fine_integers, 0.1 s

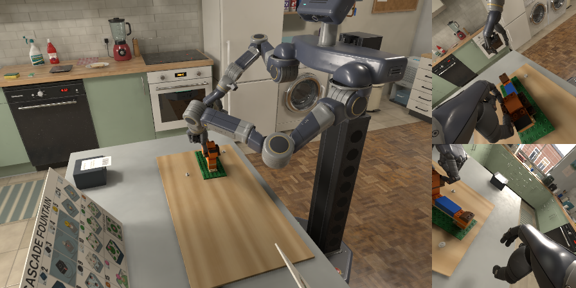R 402 -300 132, 0 0 -100, 100 -8 0, 51, tips 15 14 124, 24 80 126, 6 79 125, -10 40 66, -21 39 59. L 512 -47 113, -13 2 -99, 11 99 1, 16, tips 17 -25 107, 17 -66 108, 7 -45 63, -10 -43 56, -22 -42 51. Base. Camera 767 972 699, -25 -84 -47, -95 30 -3
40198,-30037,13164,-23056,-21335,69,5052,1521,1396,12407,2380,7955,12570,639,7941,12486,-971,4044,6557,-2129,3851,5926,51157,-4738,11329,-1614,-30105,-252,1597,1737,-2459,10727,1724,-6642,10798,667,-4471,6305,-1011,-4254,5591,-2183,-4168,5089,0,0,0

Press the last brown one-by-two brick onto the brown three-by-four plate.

40215,-30048,13152,-23054,-21334,70,5051,1530,1347,12410,2392,7993,12567,635,7953,12485,-974,4044,6524,-2083,3859,5909,51160,-4781,11253,-1624,-30104,-255,75,1764,-3372,10294,1956,-5470,10289,669,-4475,6301,-1064,-4207,5636,-2143,-4168,5088,-2,7,-1
